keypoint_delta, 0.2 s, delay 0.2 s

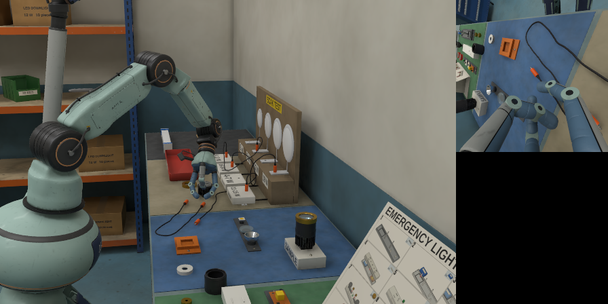R -89 591 1570, -9 73 -68, 9 69 72, 26, tips 0 28 102, 15 9 146, -15 9 147. Base. Camera 673, 0 27 96, 100 0 0

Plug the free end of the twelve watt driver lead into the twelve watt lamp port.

R498520494503500501502495494t500500499i500500500m500500500 B500500500
